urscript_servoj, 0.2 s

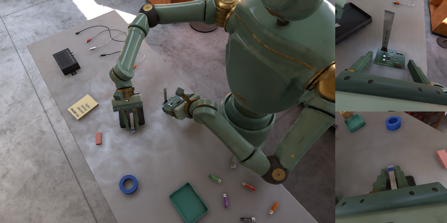R joints 100 42 -97 82 132 -43 147, 659 -118 873, 31 70 -64, 91 -41 -1, 25. L joints 69 17 -66 108 -133 71 -28, 458 -116 865, 5 -77 -64, -100 -7 0, 93. Torso joints 203. Camera 749 278 1614, -28 -43 -86, -82 57 -2
servoj([1.7539, 0.7283, -1.6924, 1.4362, 2.3108, -0.7558, 2.5733]) # right
rq_move(198) # right
servoj([1.2121, 0.2981, -1.1468, 1.8898, -2.3147, 1.2408, -0.4902]) # left
rq_move(40) # left
set_torso([0.203])

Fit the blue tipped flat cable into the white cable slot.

servoj([1.7532, 0.7274, -1.6900, 1.4317, 2.3147, -0.7602, 2.5702]) # right
rq_move(214) # right
servoj([1.2127, 0.2910, -1.1514, 1.8740, -2.3059, 1.2440, -0.4992]) # left
rq_move(48) # left
